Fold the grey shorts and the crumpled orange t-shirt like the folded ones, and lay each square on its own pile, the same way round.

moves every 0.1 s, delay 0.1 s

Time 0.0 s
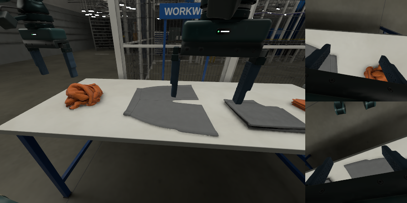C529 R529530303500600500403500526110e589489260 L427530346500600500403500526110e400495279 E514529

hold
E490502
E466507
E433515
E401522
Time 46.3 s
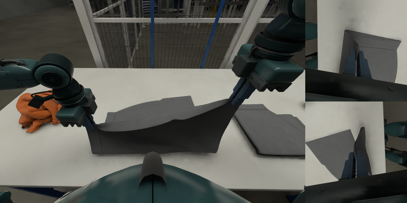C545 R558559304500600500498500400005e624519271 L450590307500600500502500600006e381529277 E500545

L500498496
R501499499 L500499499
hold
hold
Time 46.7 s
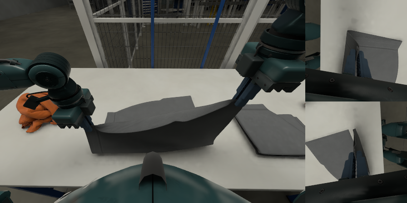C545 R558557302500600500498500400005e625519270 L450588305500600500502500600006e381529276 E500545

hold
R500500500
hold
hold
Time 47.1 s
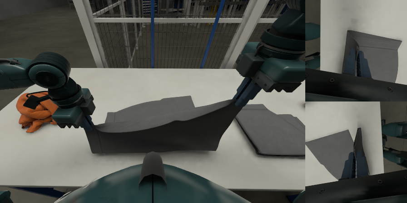C545 R559557302500600500498500400005e625519270 L450588305500600500502500600006e381529276 E500545

hold
hold
hold
hold
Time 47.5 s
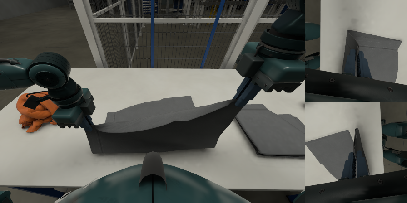C545 R559557302500600500498500400005e625519270 L450588305500600500502500600006e381529276 E500545

hold
hold
hold
hold
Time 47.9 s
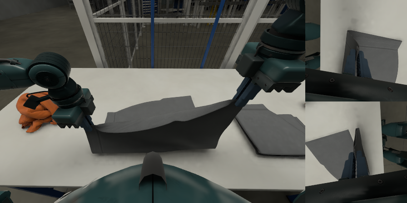C545 R559557302500600500498500400005e625519270 L450588305500600500502500600006e381529276 E500545

hold
R500502506 L499502505
R500504512 L499503510
R500505516e497499505 L500504512
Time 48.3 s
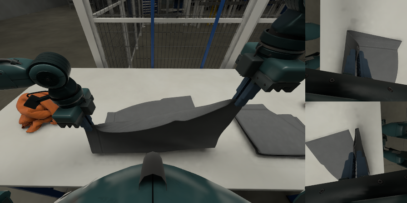C545 R559557302500600500498500400005e624519270 L450588305500600500502500600006e381529276 E500545

R500506516e496498505 L500504513
R500506515 L499504513
R501507516 L499505513
R500507517 L500505513
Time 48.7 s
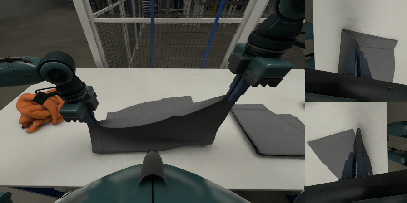C545 R559560309500600500498500400005e623519273 L449590311500600499502501600006e382530279 E500545

R500508517 L500505513
R500509517 L499505513
R501510518 L499506512
R500511519 L500507512
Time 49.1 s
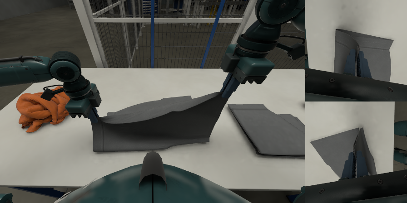C545 R559564317500600500498500400005e621520277 L449593317500600499502501600006e384531281 E500545

R500512520 L500507511
R500514520 L499507511
R500515520 L499508510
R500516520e494502508 L500508508
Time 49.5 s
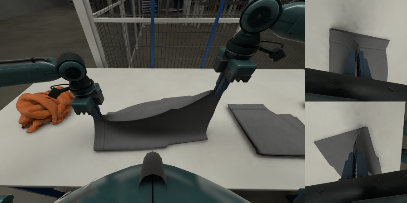C545 R559569325500600500498500400005e618523281 L449596322500600499502501600006e386532284 E500545

R500518519 L500508508
R500519519 L499509508
R499520519 L499509508e502500503
R499520519 L500509507
